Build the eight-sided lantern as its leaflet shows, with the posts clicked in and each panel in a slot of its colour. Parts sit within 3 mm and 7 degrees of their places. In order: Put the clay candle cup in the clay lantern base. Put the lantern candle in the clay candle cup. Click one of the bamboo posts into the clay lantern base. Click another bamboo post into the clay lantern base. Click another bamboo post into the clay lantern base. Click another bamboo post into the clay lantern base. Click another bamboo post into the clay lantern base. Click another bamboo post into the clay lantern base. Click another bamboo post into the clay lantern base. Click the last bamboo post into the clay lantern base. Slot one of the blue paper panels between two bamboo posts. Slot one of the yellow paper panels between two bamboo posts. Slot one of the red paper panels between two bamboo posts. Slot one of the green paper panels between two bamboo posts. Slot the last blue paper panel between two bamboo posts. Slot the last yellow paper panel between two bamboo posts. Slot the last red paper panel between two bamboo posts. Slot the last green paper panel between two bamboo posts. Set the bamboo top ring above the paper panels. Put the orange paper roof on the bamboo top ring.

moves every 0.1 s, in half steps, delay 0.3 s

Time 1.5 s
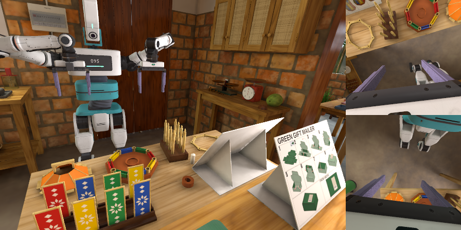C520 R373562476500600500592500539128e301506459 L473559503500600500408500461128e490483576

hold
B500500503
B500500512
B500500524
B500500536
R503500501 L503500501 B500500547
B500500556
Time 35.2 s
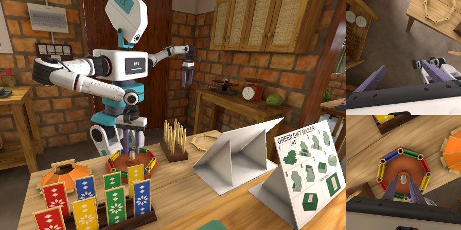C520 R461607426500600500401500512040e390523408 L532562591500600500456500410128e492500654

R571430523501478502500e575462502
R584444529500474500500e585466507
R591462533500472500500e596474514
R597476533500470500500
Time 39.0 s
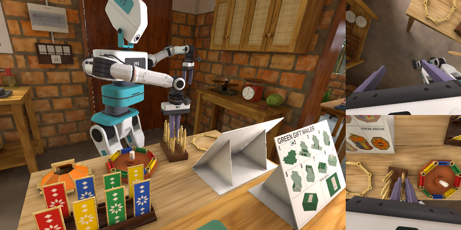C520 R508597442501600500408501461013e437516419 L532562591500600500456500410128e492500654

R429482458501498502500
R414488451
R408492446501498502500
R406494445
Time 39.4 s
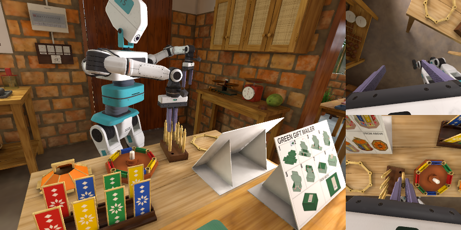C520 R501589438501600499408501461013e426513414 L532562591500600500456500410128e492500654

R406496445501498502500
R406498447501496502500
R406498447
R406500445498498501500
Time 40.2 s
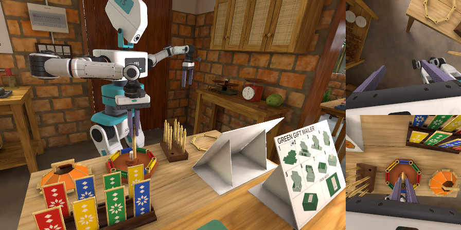C520 R459588414501600499410501457013e380521409 L532562591500600500456500410128e492500654

R471516482
R486516490
R494512496498500501500
hold
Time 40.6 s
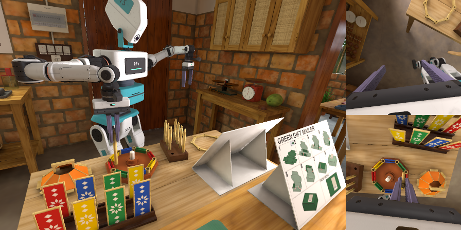C520 R444590405501600500410501456013e369524413 L532562591500600500456500410128e492500654

hold
hold
hold
R500502500
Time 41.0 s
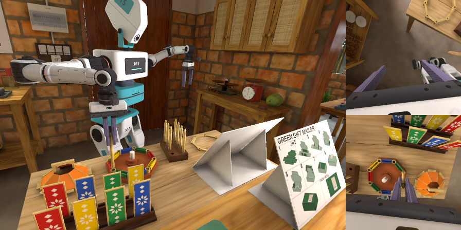C520 R444592405500600499410500456013e368525413 L532562591500600500456500410128e492500654

R500506500
R500510500
R500510500
R500510500
R500510500
R500510500
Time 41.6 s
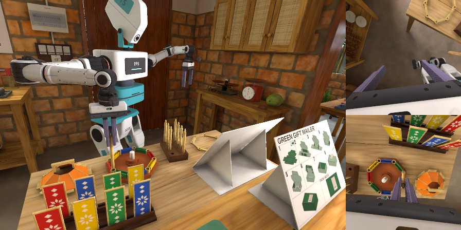C520 R443594405500600499410500456013e368525413 L532562591500600500456500410128e492500654

R500510500
R500510500
R500510500
R500510500
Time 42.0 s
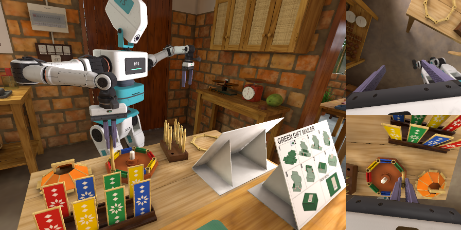C520 R443596405500600499410500456013e368525413 L532562591500600500456500410128e492500654

R500510500
R500510500
R500510500
R500510500
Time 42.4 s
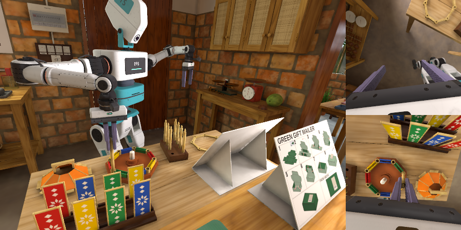C520 R443598405500600499410500456013e369525413 L532562591500600500456500410128e492500654

R500512500
R500516500
R500520500
R500522500
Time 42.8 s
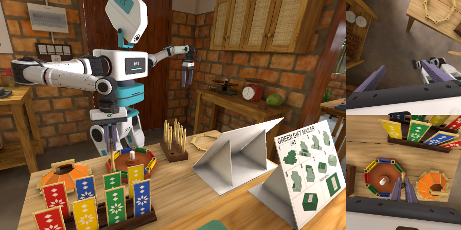C520 R444599405500600499410500456013e369525413 L532562591500600500456500410128e492500654

R500528500
R500502500
hold
hold
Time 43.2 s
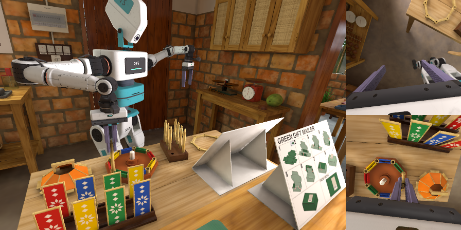C520 R444600405500600499410500456013e369525413 L532562591500600500456500410128e492500654

hold
hold
hold
R501496502
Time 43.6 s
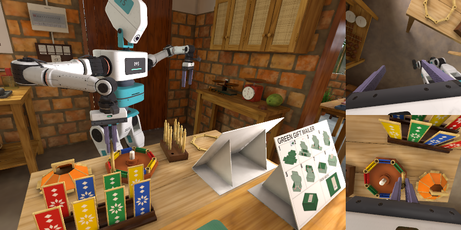C520 R444600405501600499410500456013e369525413 L532562591500600500456500410128e492500654

R501494502
hold
hold
R501498502500500500500
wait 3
R500500500
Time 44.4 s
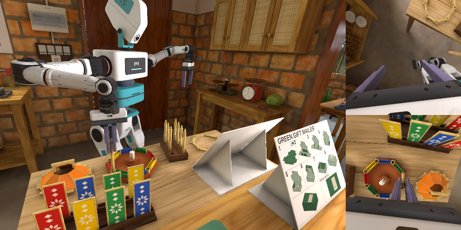C520 R444600405501600499410500456013e369525413 L532562591500600500456500410128e492500654

hold
hold
hold
R500500500500500500521
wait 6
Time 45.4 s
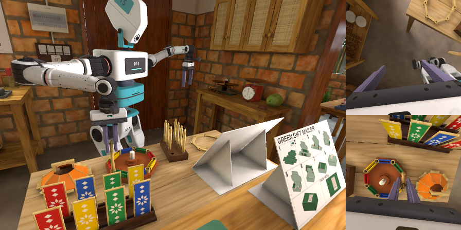C520 R444600405501600499410500456034e369525413 L532562591500600500456500410128e492500654

hold
R500476500
R501450502
R501430504
R506416504
R520416514501496502500
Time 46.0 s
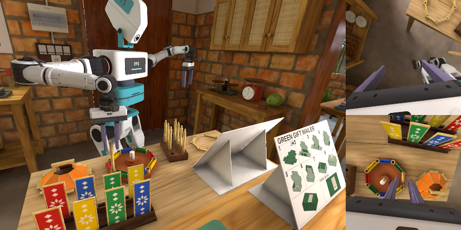C520 R444595405501600499410500456034e368525413 L532562591500600500456500410128e492500654

R534424526501492502500
R552442542501488502500
R567464554502484499500
R577486559502482499500e578470487
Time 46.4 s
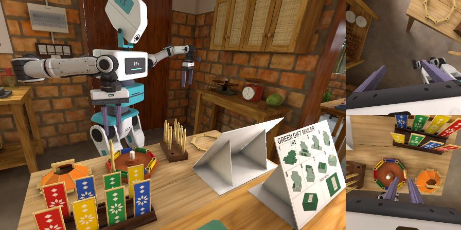C520 R448576408501600499411500453034e373522411 L532562591500600500456500410128e492500654

R577502561501484502500
R579514560500484500500
R577522561502482499500
R577524561502482499500
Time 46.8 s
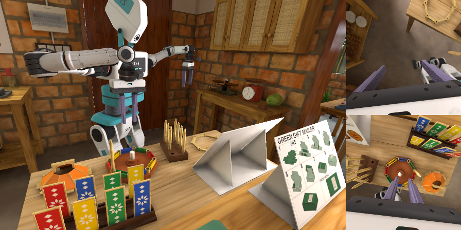C520 R464572421500600499418499443034e391516408 L532562591500600500456500410128e492500654

R577524561501484497500e586492511
R575524561499484498500e584490516
R575524559499484498500
R574524557501484497500
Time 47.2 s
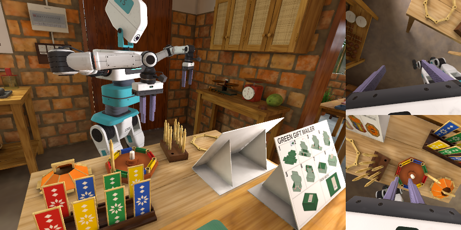C520 R483578436500600500427499431034e410514410 L532562591500600500456500410128e492500654

R571524554501484497500
R557518544500486500500
R542514532500490500500
R528508520501494497500
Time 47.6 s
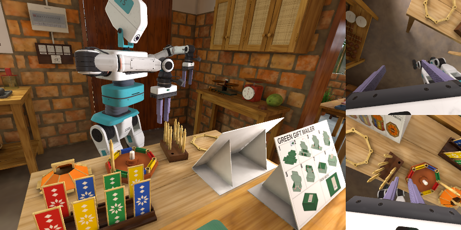C520 R499583449499600500436499423034e429514416 L532562591500600500456500410128e492500654

R514504510
R506502504
hold
hold
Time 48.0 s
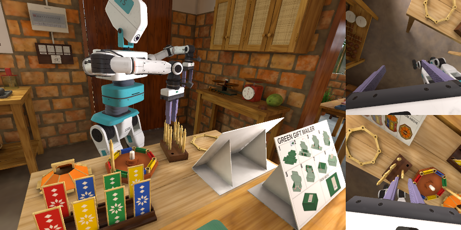C520 R504585453500600500439500420034e437515419 L532562591500600500456500410128e492500654

hold
hold
R500522500
R500546500
R500564500
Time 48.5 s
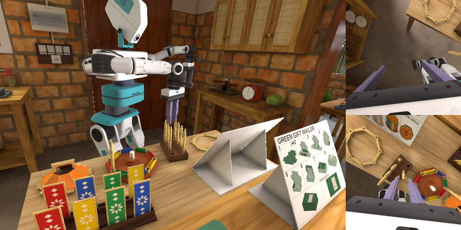C520 R504585453500600500439500421034e437515419 L532562591500600500456500410128e492500654

R500570500
R500556500
R500536500
R500516500
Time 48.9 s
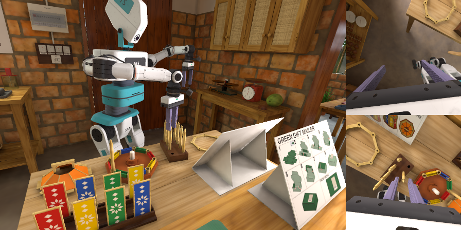C520 R504598453500600500439500421034e438521419 L532562591500600500456500410128e492500654

R500504500
hold
R499500498500498500466
hold
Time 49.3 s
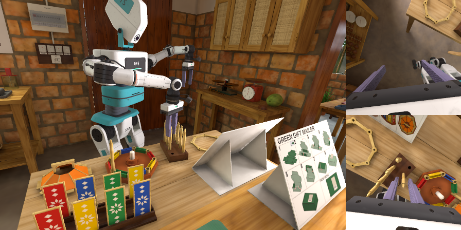C520 R504603453500600500439500421034e438523419 L532562591500600500456500410128e492500654

hold
hold
hold
hold
hold
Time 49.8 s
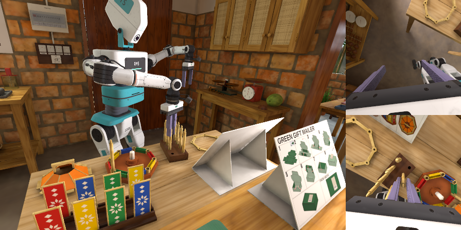C520 R504603453500600500440500420013e438523419 L532562591500600500456500410128e492500654

hold
R501480502e501480502
R501460502e498472501
R500450500e498476501
R497452497e492482496
R480462492
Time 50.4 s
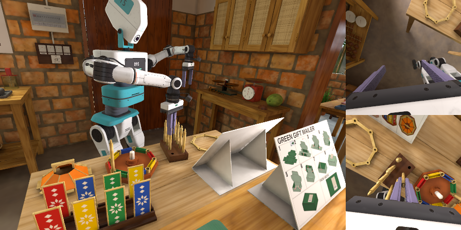C520 R504598453500600500440500420013e438520419 L532562591500600500456500410128e492501654

R463470485
R440474474
R421474465500498500500
R411476462
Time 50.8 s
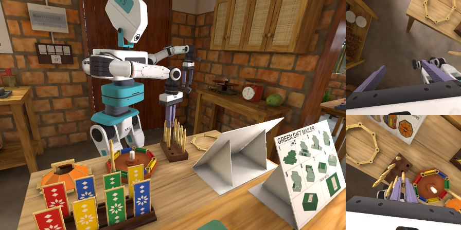C520 R500589451500600500440500420013e433517417 L532562591500600500456500410128e492500654

R409478461501498502500
R409480461
R409482461499498504500
R408484459499496503500
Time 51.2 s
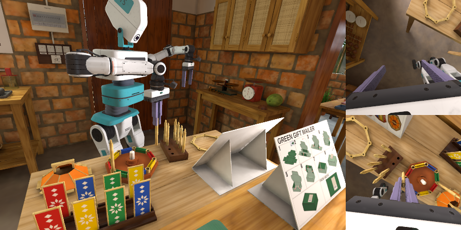C520 R481584443501600500441501419013e413516410 L532562591500600500456500410128e492500654

R408488459
R406492460501498502500
R406496460
R408506459501498502500
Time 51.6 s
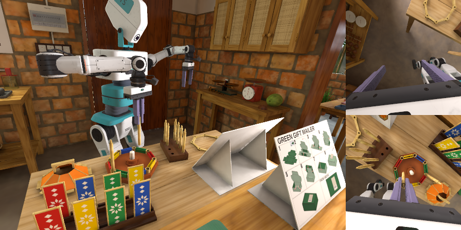C520 R461580434501600500443500418013e390518408 L532562591500600500456500410128e492500654

R413516462
R430532469499498503500
R451544479e450520527
R473542488e470516518
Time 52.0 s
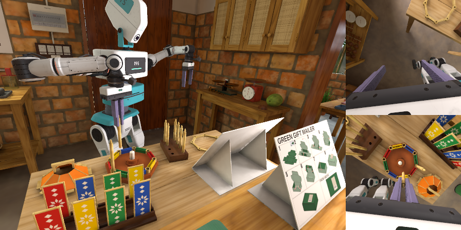C520 R439582424501600500444501417013e366524414 L532562591500600500456500410128e492500654

R490532495e487508506
R500516500
R500504500
R500500500
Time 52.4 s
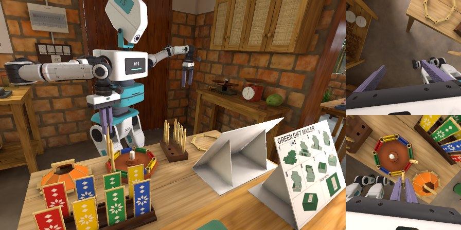C520 R433591422500600500444500417013e358527418 L532562591500600500456500410128e492500654

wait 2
R500502500
R499506503
R499510503
R500510500
